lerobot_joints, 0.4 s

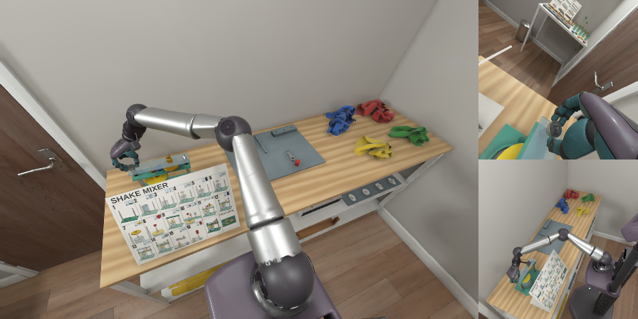R joints 2 71 66 53 -34 58 -51, 634 343 228, 1 -2 -100, 6 100 -2, 25, tips 15 27 125, 24 67 126, 7 67 126, -10 40 66, -21 39 60. Torso joints 810. Base. Camera 17 125 833, 61 -25 -75, -37 -93 0
{"j1.pos": 2.0, "j2.pos": 71.2, "j3.pos": 65.9, "j4.pos": 52.5, "j5.pos": -33.6, "j6.pos": 58.2, "j7.pos": -51.3, "grip.pos": 26, "thumb_x.pos": 14.9, "thumb_y.pos": 27.2, "thumb_z.pos": 124.6, "index_x.pos": 24.1, "index_y.pos": 67.3, "index_z.pos": 126.0, "middle_x.pos": 6.5, "middle_y.pos": 66.8, "middle_z.pos": 125.5, "ring_x.pos": -9.9, "ring_y.pos": 40.1, "ring_z.pos": 66.1, "little_x.pos": -21.5, "little_y.pos": 39.1, "little_z.pos": 59.5, "t1.pos": 810.5, "forward.pos": 0.0, "left.pos": 0.0, "turn_left.pos": 0.0}

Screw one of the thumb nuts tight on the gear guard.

{"j1.pos": 1.3, "j2.pos": 73.4, "j3.pos": 67.8, "j4.pos": 48.4, "j5.pos": -31.9, "j6.pos": 63.8, "j7.pos": -59.0, "grip.pos": 7, "thumb_x.pos": 15.2, "thumb_y.pos": 36.1, "thumb_z.pos": 123.0, "index_x.pos": 23.2, "index_y.pos": 60.3, "index_z.pos": 125.2, "middle_x.pos": 6.5, "middle_y.pos": 62.4, "middle_z.pos": 124.4, "ring_x.pos": -9.9, "ring_y.pos": 40.1, "ring_z.pos": 65.2, "little_x.pos": -21.5, "little_y.pos": 39.1, "little_z.pos": 58.6, "t1.pos": 810.5, "forward.pos": 0.0, "left.pos": -0.1, "turn_left.pos": 0.0}
